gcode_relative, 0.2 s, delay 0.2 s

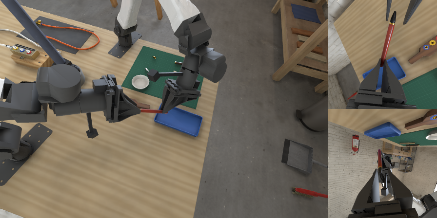R 340 -51 144, 63 72 -31, -78 54 -32, 27. L 406 10 105, 3 -58 -81, -77 51 -39, 10. Camera 491 -244 585, -15 46 -87, 89 45 8

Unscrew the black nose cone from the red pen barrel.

T1 G91 G1 X0.4 Y1.5 Z0.6 A13.5 B14.8 C-9.4 S27.2
T2 G91 G1 X0.0 Y0.0 Z0.0 A0.0 B0.0 C0.0 S5.1
